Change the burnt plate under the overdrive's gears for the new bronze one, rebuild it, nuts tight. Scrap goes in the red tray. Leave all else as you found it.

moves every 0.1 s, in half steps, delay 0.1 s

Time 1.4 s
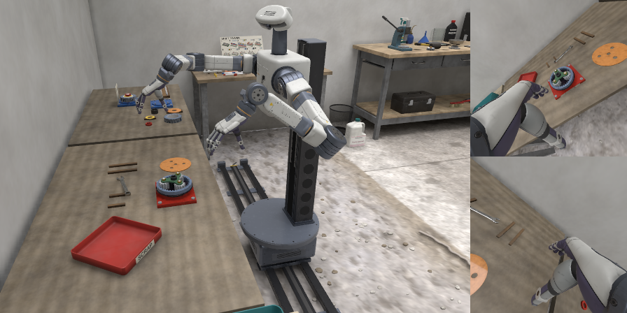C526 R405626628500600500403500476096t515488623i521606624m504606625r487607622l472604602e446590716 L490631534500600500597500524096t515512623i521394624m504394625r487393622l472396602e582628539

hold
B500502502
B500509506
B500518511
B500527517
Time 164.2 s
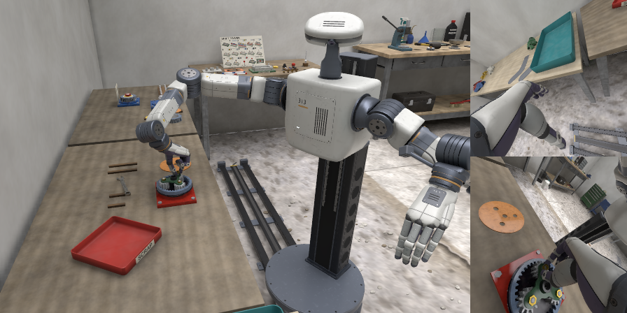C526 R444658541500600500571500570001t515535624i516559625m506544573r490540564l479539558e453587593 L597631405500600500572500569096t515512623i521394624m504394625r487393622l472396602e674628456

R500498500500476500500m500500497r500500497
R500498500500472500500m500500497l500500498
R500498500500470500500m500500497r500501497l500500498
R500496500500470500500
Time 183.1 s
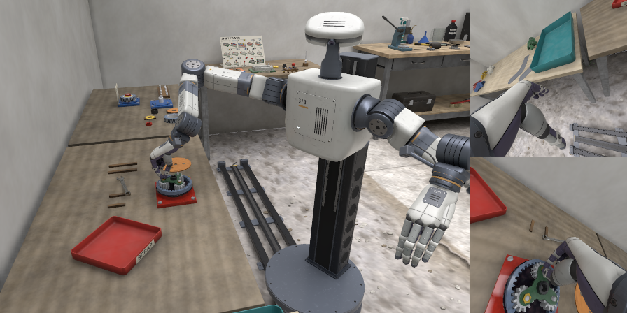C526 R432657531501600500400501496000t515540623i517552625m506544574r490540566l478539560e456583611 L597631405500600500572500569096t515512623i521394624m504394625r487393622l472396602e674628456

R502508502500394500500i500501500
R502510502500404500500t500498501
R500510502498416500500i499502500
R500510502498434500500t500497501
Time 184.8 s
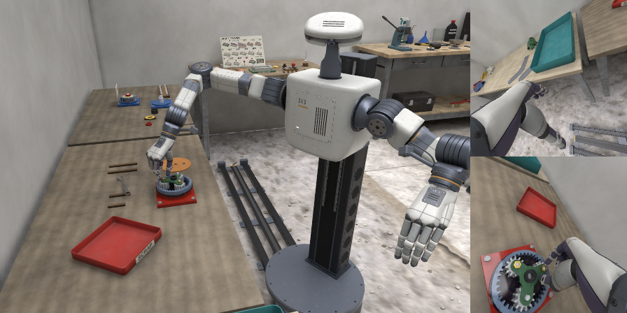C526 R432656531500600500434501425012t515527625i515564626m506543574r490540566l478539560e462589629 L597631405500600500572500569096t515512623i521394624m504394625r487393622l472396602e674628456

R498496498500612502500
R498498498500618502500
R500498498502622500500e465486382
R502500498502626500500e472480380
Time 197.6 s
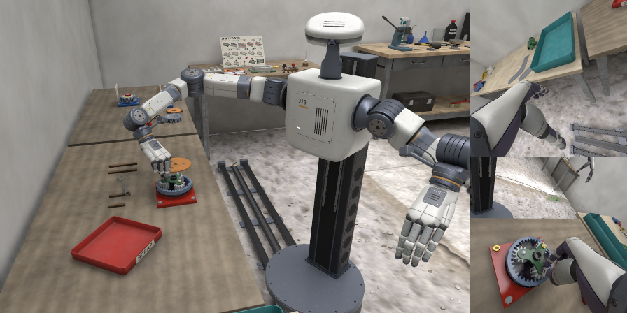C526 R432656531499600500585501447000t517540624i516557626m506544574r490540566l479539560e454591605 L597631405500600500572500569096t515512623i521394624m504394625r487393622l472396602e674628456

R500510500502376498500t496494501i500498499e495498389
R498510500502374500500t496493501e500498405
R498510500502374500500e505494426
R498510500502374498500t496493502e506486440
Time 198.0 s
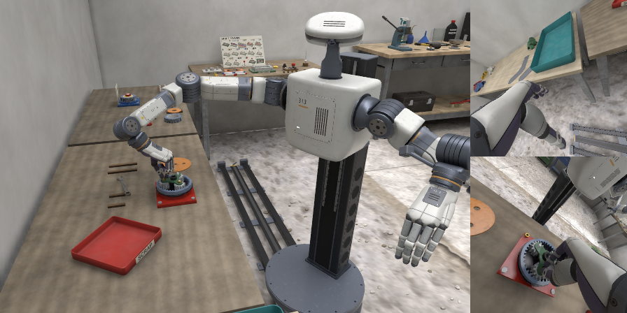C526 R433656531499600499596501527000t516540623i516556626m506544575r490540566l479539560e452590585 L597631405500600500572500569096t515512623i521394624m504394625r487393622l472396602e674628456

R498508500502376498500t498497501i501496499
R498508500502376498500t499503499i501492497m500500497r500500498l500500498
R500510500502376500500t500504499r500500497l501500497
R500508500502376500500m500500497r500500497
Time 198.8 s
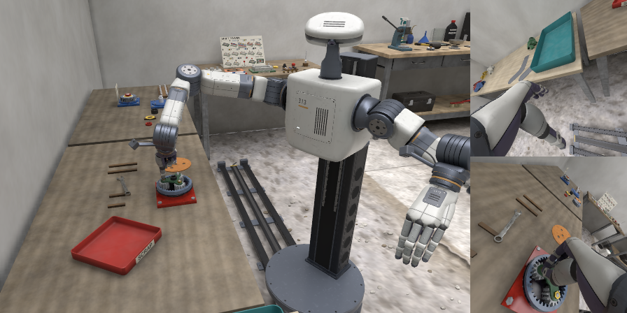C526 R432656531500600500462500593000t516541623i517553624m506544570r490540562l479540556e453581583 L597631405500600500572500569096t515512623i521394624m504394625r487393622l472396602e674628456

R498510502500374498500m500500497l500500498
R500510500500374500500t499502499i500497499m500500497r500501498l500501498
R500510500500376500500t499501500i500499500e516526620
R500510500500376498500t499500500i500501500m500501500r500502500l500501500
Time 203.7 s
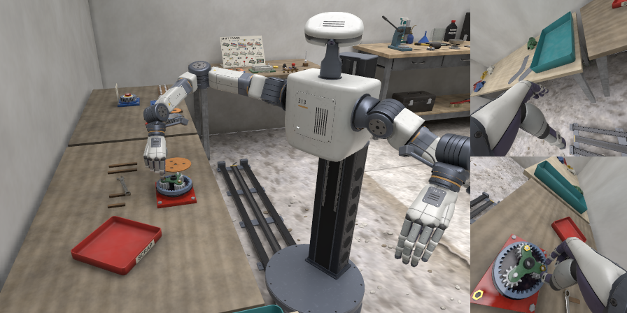C526 R432655531500600501503501400008t515531624i515563625m506544574r490541566l479539559e461587626 L597631405500600500572500569096t515512623i521394624m504394625r487393622l472396602e674628456

hold
hold
hold
Rt500504500i500495500
hold
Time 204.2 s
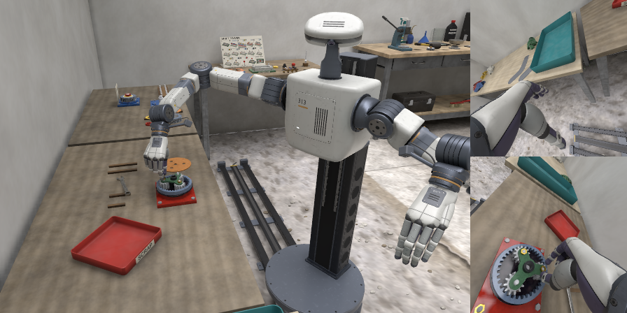C526 R432655531500600500491500400007t515531624i515563625m506543574r490541566l479539559e462587628 L597631405500600500572500569096t515512623i521394624m504394625r487393622l472396602e674628456

Rt500504500i501495500
Rt500504500i500496500
Rt500502499i500497499
Rt501506498i501493498m500500498r500500498l500500498
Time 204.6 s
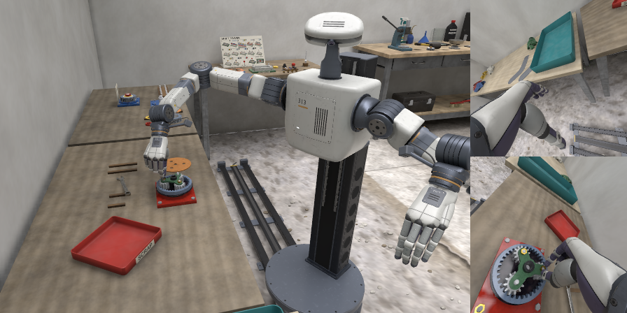C526 R432655531500600500491500400000t515536624i516557626m506544574r490541566l479539559e462587628 L597631405500600500572500569096t515512623i521394624m504394625r487393622l472396602e674628456

R500502500t500501500i500498500m501500500r500499500l500500501
Rt500504499i500496499m500500499r500500499l500500499
R500504500t500507498i501493497m500500497r500500497l500500497
R500508500t500499500i500501500m500500501r500500501l500500501
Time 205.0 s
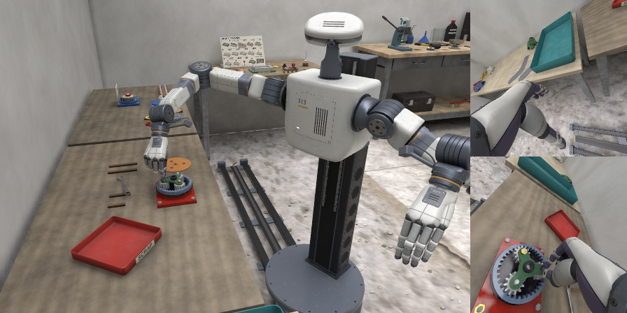C526 R432656531500600500491500400000t515540623i517553625m506544573r490540565l479539559e462587628 L597631405500600500572500569096t515512623i521394624m504394625r487393622l472396602e674628456

R502510502502496500500t500501500i500497499m500500501r500500501l500500501
R502510502502476500500t501503499i501495499m500500498r500501499l500501499
R500512502502452500500t501505498i501494498r500500497l501500497
R500512500502424498500t500505498i501493497m500500497r500500497l501501497
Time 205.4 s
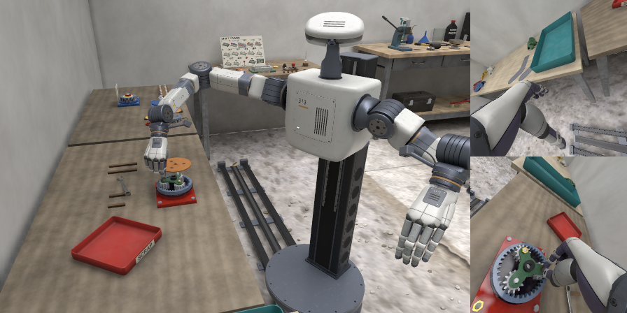C526 R432656530499600500501500400000t515540623i517552624m506544571r490541564l478540557e462588627 L597631405500600500572500569096t515512623i521394624m504394625r487393622l472396602e674628456

R502512502502406498500t500504499i501495498m500500497r500500497l501501498
R504512503502390498500t500504499m500500497r500500497l500501498
R503510505500382498500t501505498i501494498m500500497l500500498
R503510505502376498500m500500497r500501497l500500498
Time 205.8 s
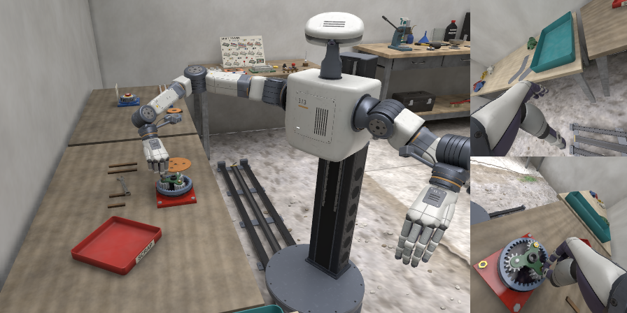C526 R432656530499600500561501420000t515540623i517551624m506544568r490540560l479541554e457589617 L597631405500600500572500569096t515512623i521394624m504394625r487393622l472396602e674628456

R501510504502374498500i501495498m500500497r500501497l500501498
R501510504502374498500m500500497l500501498
R499510504502376498500i501494498m500501498r500501498l500501498
R499510504502374498500m500501498
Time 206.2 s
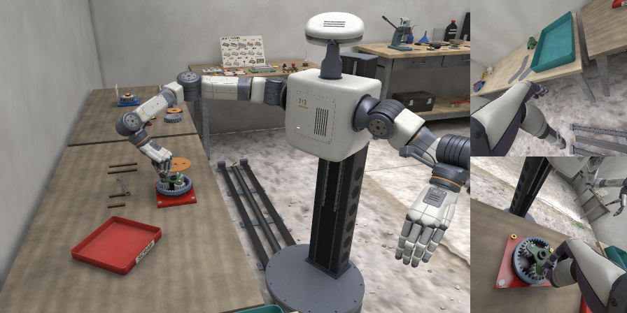C526 R433656530499600499600501492000t515540623i517551624m507544564r490541557l478541552e452591595 L597631404500600500572500569096t515512623i521394624m504394625r487393622l472396602e674628456

R497510504504376501500r499501499e504490419
R497510504502376500500r499501499e506482442
R495510503502376500500i501495498e507474461
R495510503502376500500e506470479
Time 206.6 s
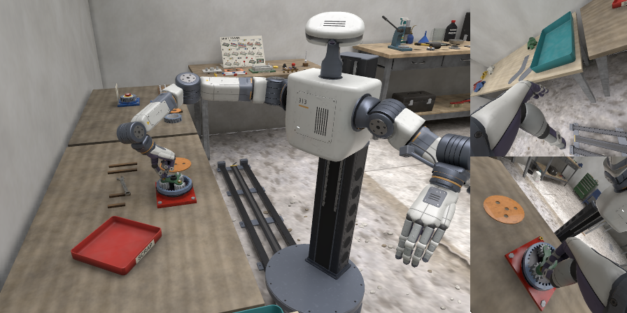C526 R433656531500600499572501569000t516540623i517551624m507545563r490542556l478542551e453589580 L598631404500600500572500569096t515512623i521394624m504394625r487393622l472396602e674628456

R494510501502374500500
R494510501502374500500
R494510501502376498500
R494510499500376498500
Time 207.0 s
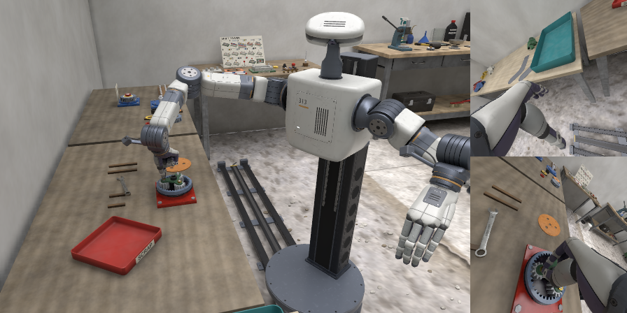C526 R433656531499600500496500600000t516540623i517551624m507545563r490543556l478542551e453583579 L598631405500600500572500569096t515512623i521394624m504394625r487393622l472396602e674628456

R494510499500376498500e501476555
R494510499500374500500e502480571
R496510497500376500500e504494586
R498510498500376498500e506516607
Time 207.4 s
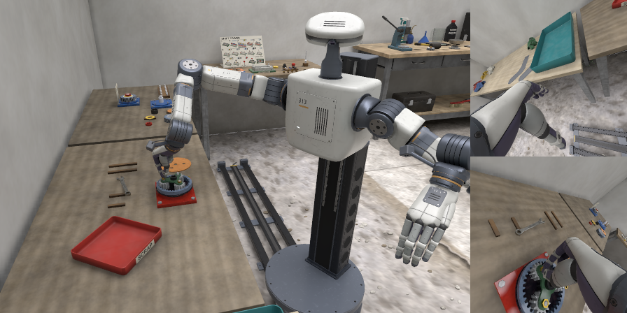C526 R432656532499600501424499564000t515540623i517551624m507545563r490543556l478542551e454578590 L598631405500600500572500569096t515512623i521394624m504394625r487393622l472396602e674628456

R498510498500374498500e512532618
R500510498500374498500e521542625
R500510498500376498500
R502510498498382498500
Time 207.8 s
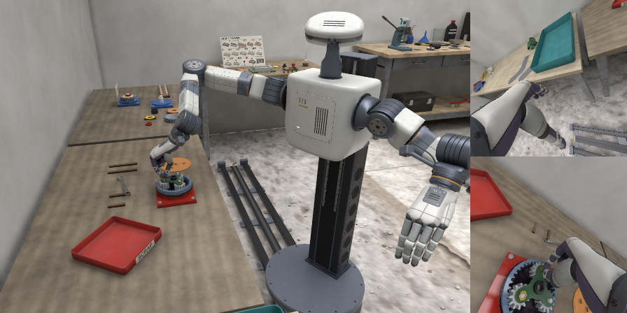C526 R432656531500600501401500486000t515540623i517551624m507545563r490543556l478542551e456583611 L597631405500600500572500569096t515512623i521394624m504394625r487393622l472396602e674628456

R502510498498394498500
R504510501498404500500
R504510501500416500500
R504510501500434500500
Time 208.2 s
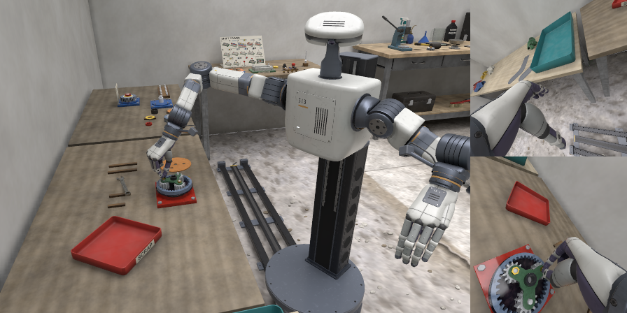C526 R432656531500600500434500425000t515540623i517551624m507545563r490543556l478542551e462587628 L597631405500600500572500569096t515512623i521394624m504394625r487393622l472396602e674628456

R502510502500462500500
R502510502
hold
hold
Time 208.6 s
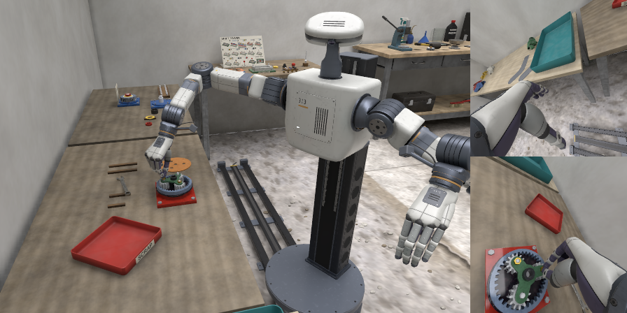C526 R432656531499600500453499412000t515540623i517551624m507545563r490543556l478542551e463588630 L597631405500600500572500569096t515512623i521394624m504394625r487393622l472396602e674628456

R502506502
R502502502500504498500t500502500i500499500m500500502r500499502l500499501
R502500502500522498500t500495501i499507501m500499507r500499503l501498505
R502500502500546498500t499491501i498511501m500497508r500499506l501497506
R502500500502574498500t500492501i499512501m500499508r500499505l501498506e487516480
R500498498502592500500t500495501i499510501
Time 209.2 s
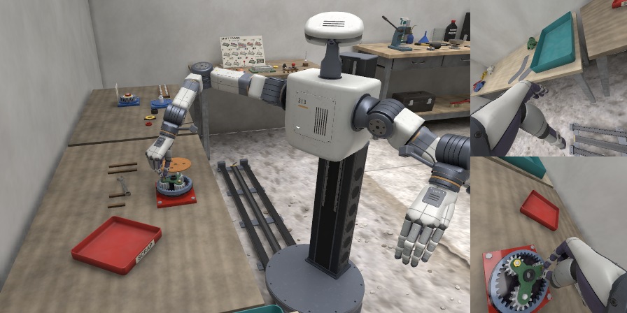C526 R432656531500600500441500420000t515536623i516556624m507543569r490541559l479540555e463588630 L597631405500600500572500569096t515512623i521394624m504394625r487393622l472396602e674628456

R500498498500606502500i499503501m500500502r500500502l500500503
R500496498500616502500m500500502r500500502
R500498498500622502500i500498500r500500502
R500498498502624500500r500500502e467488383
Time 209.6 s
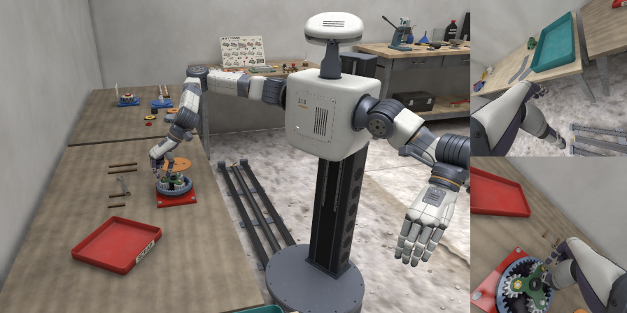C526 R432655531500600500403500476008t515531624i515564626m507543573r490541564l478539559e458590619 L597631405500600500572500569096t515512623i521394624m504394625r487393622l472396602e674628456

R500498498502624500500
R500500500502624500500e484494392
R502502500502624500500e494472393
R502500500502624498500e503452399
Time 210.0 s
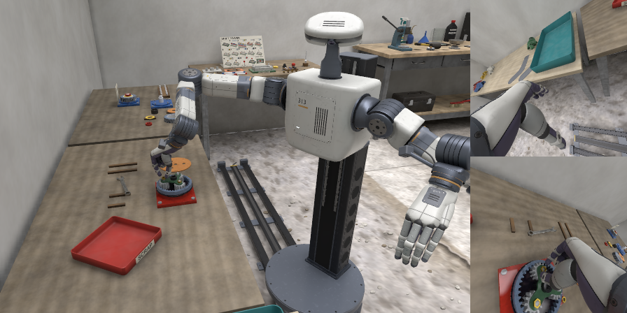C526 R432655531500600499417500556007t515531624i515563626m507543575r490541565l478539560e453589598 L597631404500600500572500569096t515512623i521394624m504394625r487393622l472396602e674628456

R500494498502624500500e507462414
R500496498500626500500e508478430
R500498500500624500500
R498500500500622500500e501514468
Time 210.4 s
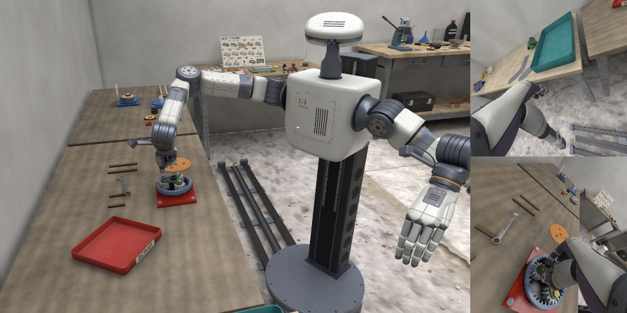C526 R432655531500600500487500599007t515531624i515563626m507543575r490541565l478539560e453582580 L597631404500600500572500569096t515512623i521394624m504394625r487393622l472396602e674628456

R500500500500622500500
R500500500500622500500
R500500500498622500500
R498500502498624500500
